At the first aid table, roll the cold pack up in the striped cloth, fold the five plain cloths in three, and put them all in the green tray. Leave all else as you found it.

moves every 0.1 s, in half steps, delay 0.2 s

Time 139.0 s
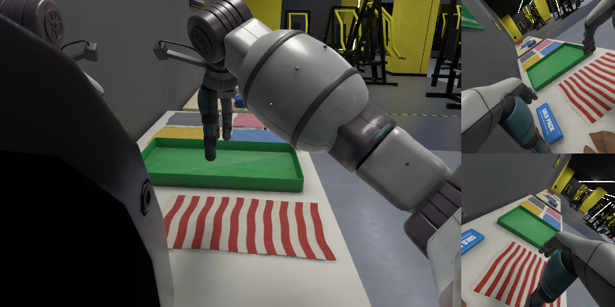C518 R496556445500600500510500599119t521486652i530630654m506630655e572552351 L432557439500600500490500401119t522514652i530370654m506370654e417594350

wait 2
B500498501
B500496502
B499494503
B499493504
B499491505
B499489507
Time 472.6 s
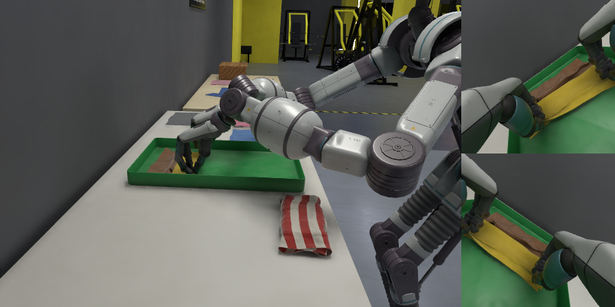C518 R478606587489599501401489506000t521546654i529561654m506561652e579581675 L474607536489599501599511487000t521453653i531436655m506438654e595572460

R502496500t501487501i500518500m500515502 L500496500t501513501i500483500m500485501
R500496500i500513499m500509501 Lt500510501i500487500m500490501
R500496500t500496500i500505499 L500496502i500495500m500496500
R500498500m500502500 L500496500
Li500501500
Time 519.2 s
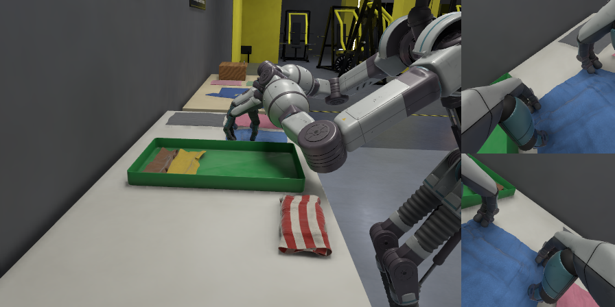C518 R518606676506600500400506502053t521521653i530594654m506595654e634577738 L517607625505600499600495492052t521478653i530405655m506405655e567579514

R500512500 L500512500
R500512500 L500512500
R500510500 L500510500
R502510500 L500510500
R502510500 L500508500
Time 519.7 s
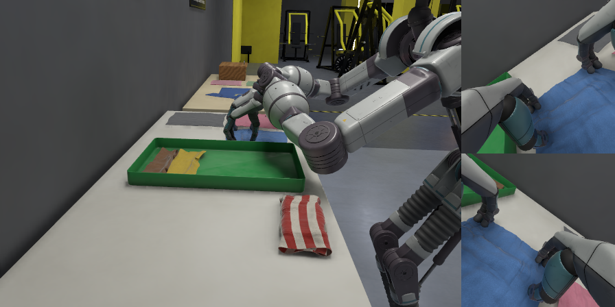C518 R518608676506600500400506502053t521521653i530594654m506595654e635578738 L517609625505600499599495492052t521478653i530405655m506405655e568580513

R500510500 L500508500
R500508500 L502508498
hold
Ri500501500m500501500 L500508500
R500508500
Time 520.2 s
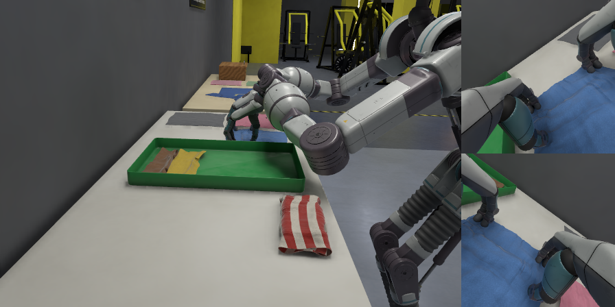C518 R519609676505600500400505502053t521521653i530594654m506594654e635578738 L517610625505600500600495492052t521478653i530405655m506405654e568581513

hold
R500506500i499501501 L500506500
R500502500m500501501 L500500500
R502496500 L502496500
R504492501 L504492501
R508490500500500500500 L506490499500500502500
R515494497499500504500i501500499 L513492499499500504500
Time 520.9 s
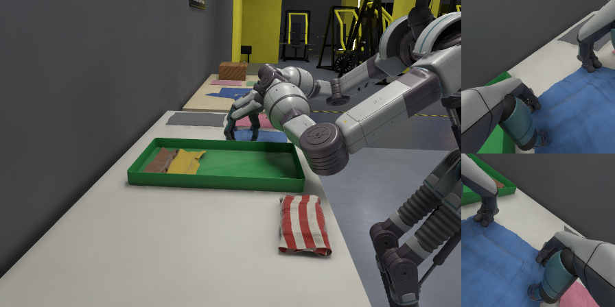C518 R519608676505600500400505502054t521521653i529595655m506596655e635578738 L518609625505600499600495492052t521478653i530405655m506405655e568581513

R519498498499500506500 L519496498501500504500
R518500500 L518500500
R515498499500498502500 L515502499500500502500
hold
R502502500
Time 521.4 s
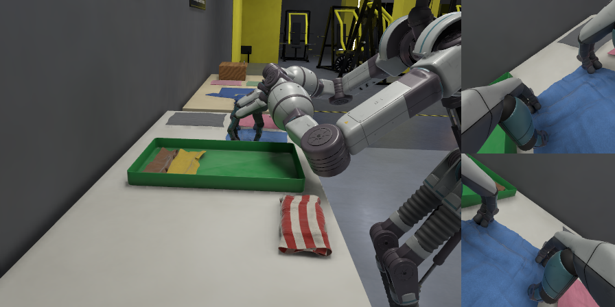C518 R523607675502600500400502502054t521521653i530595654m506596655e640577741 L521608625502600500600498492052t521478653i530405655m506405655e569582512

hold
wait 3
R500504500 L500504500
R500510500 L500508500
R500514500 L500512500
R500512500 L500512500
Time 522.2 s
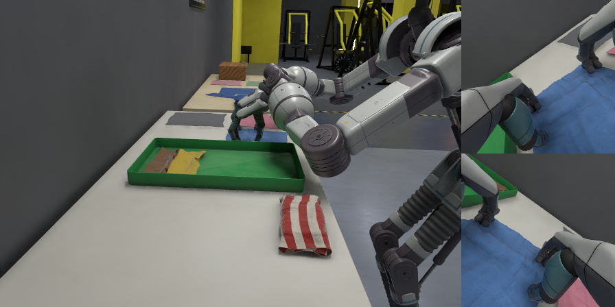C518 R523608675502600500400502501054t521521653i530595654m506596655e640577741 L521609625502600499600498492052t521478653i530405655m506405655e569582512

R500510500 L500510500
Rm500499500 L500510500
R500510500500500500500
hold
hold
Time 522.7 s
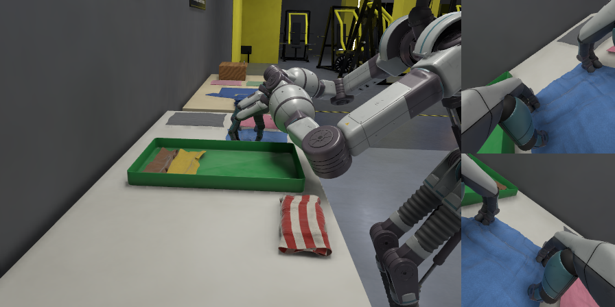C518 R523609675501600500400501501053t521521653i530595654m506595654e641578741 L521610625501600500600499492052t521478653i530406655m506405654e570583512

hold
R502510500 L500510500500500500500
R502512500500500500500 L502510500500500502500
Ri500500501m500500501
R500510500
Lt500502501
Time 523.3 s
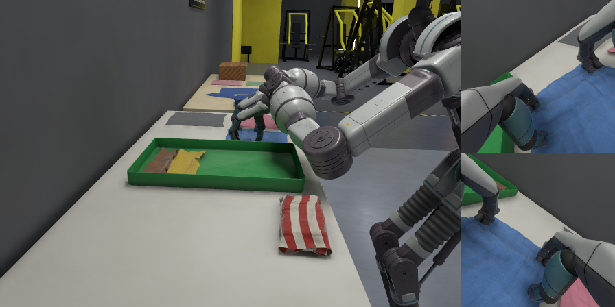C518 R523609675500600500400500501053t521522653i530595654m506594654e641578741 L522610625499600500600501492052t521477653i530405655m506405654e570583512

Rm500501500
hold
Lt500503500
Ri500498499 Lt500501500m500501500
R502510500t500504500i500495499m500496500 L500510500t500496500i500505500m500504500
R506510501t500505500i500494500 L504508499m500505500
R508510500m500495500 L506508499i500506500m500505500
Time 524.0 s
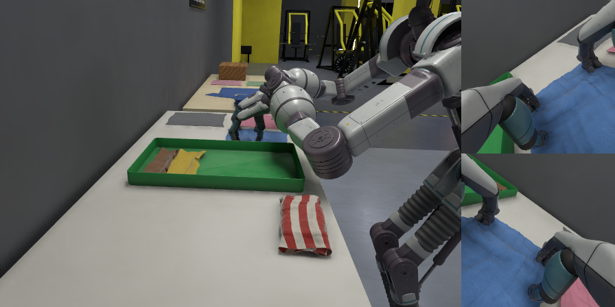C518 R523609675500600500400500501049t521523653i530591654m506593654e641578741 L522610625500600500600500492049t521477653i530407655m506407654e570583512

R508510500t500504500i500496500m500496500 L506508499t500496500i500506500m500505500
R508510500t500504500i500495500m500496500 L506508499t500496500i500506500m500505500
R508508502i500495500m500496500 L506508499i500506500m500505500
R508508502t500503500i500495500m500496500 L506508499t500497500i500506500m500505500
R508508502t500503500i500495500m500496500 L506508499t500497500i500506500m500505500
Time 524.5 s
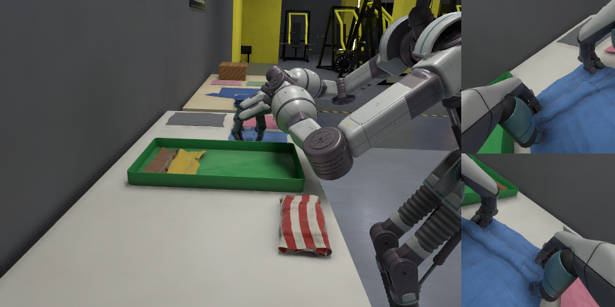C518 R525609675500600500400500501036t521529653i530585655m506586654e643577742 L524610624500600500600500492034t521470653i530416655m506415654e571584511

R508510500t500503500i500495500m500496500 L506508499t500497500i500506500m500505500
R508510500t500503500i500495500m500496500 L506508499t500497500i500506500m500505500
R508510500t500503500i500495500m500496500 L508510500t500497500i500506500m500505500
R508508500t500503500i500495500m500496500 L508510500t500497500i500506500m500505500
R508510500i500495500m500496500 L508508500t500497501i500506500m500505500
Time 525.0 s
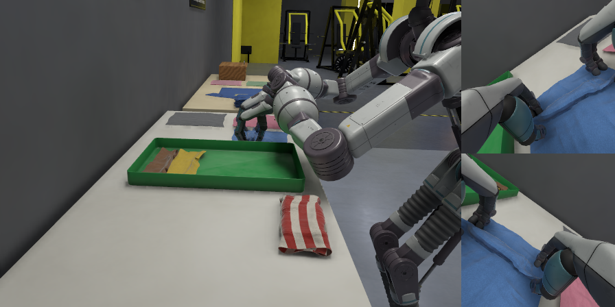C518 R527609675500600500400500501025t521534653i530579655m506581654e644577742 L525610624499600500600501492021t521465653i530424655m506422654e571584511

R508510502t500503500i500495500m500496500 L507508497t500497501i500506500m500505500
R508508502i500495500m500496500 L507510497t500496500i500506499m500505500
R508508500t500503500i500495500m500496500 L506510499t500495500i500506500m500505500
R506510499t500503500i500495500m500496500 L506510499t500496500i500506500m500505500
R504508501i500495500m500496500 Lt500496500i500505500m500505500
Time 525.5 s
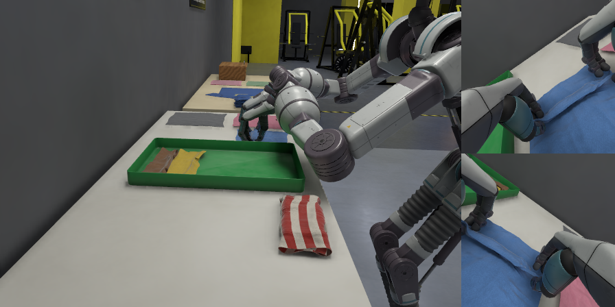C518 R529609675500600500400500501014t521538653i530571655m506574654e646576743 L527610624500600500600500492006t521458653i530433655m506430654e572585511

Rt500503500i500495500m500496500 Lt500495500i500501499m500505500
Rt500503500i500495500m500496500 L500508500t500494500m500505500
R500510502t500504501i500495500m500496501 Lt500499499m500506499
Ri500495499m500496500 L498510500t500493498i500507499m500502499
Rt500505500m500495500 Lt501487496i499512497m500503498
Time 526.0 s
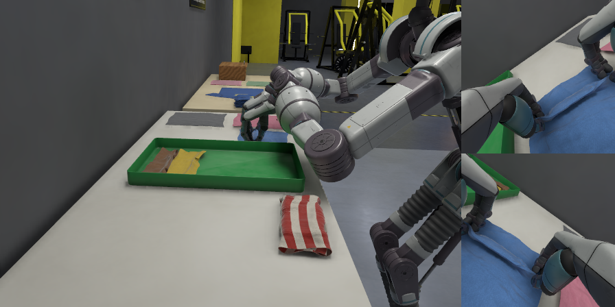C518 R529609675500600500400500501004t521542653i530564655m506568654e646576743 L528610624500600500600500492000t521455654i530434655m506437655e572585511

R500510502t500507500m500495500 L498508500t502480494i499516495m501504497
Rt500502499m500495500 Lm501505497
R498508502t500507498i500496499m500499499 Lt502479493i499514494
Rt501514496i499491497m500497498
Rt502521493i499487495m500496497
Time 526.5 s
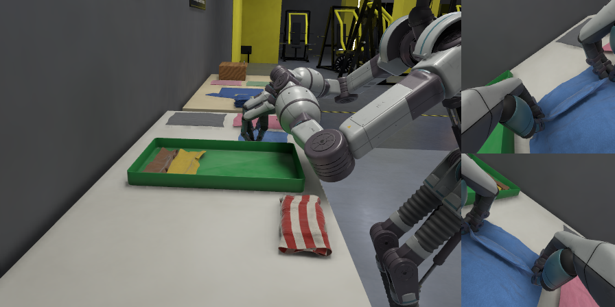C518 R529609675501600500400501501000t521545654i530562655m506562654e646576743 L528610624500600500600500492000t521455654i529436655m506438653e572585511

Ri499487495
hold
Rm501496498
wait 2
R500502502 L498504500
R500496502 L498498500
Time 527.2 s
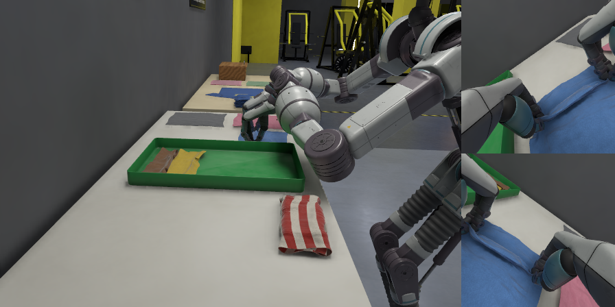C518 R529609675501600500400501501000t521547653i530561655m506562654e646576743 L528610624500600500600500492000t521454653i529435655m506438654e572585511

R500488502 L500488498
R502478500 L504480499
R506470499 L506472499
R509468498 L506468499
R506472499 L506470499
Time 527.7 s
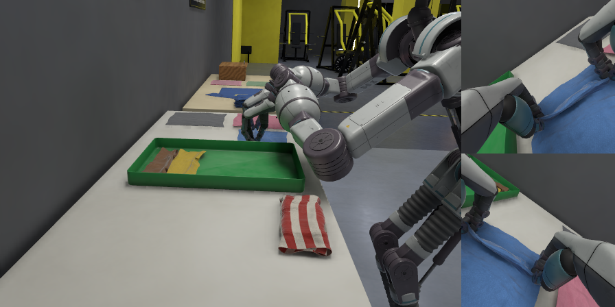C518 R530605675501600500400500501000t521547653i530561655m506562653e645575744 L528607624500600500600500492000t521454653i529435655m506438653e571584512

R504476499 L506474499
R504480499 L504480501
R502486500 L502486500
R502494500 L502494498
R500498500
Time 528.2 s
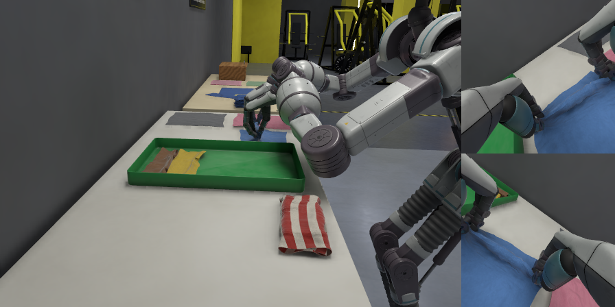C518 R531599675501600500400501501000t521547653i530561655m506562653e645573745 L529600624500600500600500492000t521454653i529435655m506438653e569582513

hold
hold
R504490499500502500500 L502492500e494490499
R510478500 L506478501500502500500
R516462500500502502500 L510462500
R521454499 L512450501500502500500
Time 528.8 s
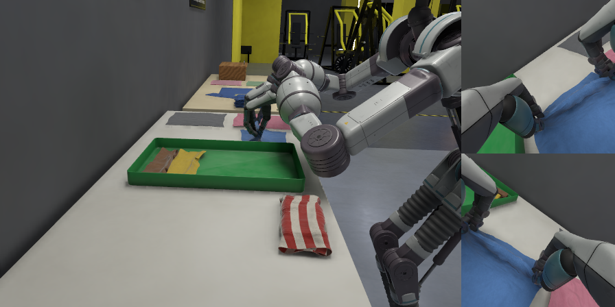C518 R532597675500600500400500502000t521547653i530561655m506562653e644572745 L530598624500600500600500491000t521454653i529435655m506438653e568581513

R521440499500502500500 L514438501500504500500
R521430499500504500500 L516430500500504500500e478466507
R521424497 L517426496e466438498
R519422496 L517422496e455410490
R517422496 L518422494e454396485
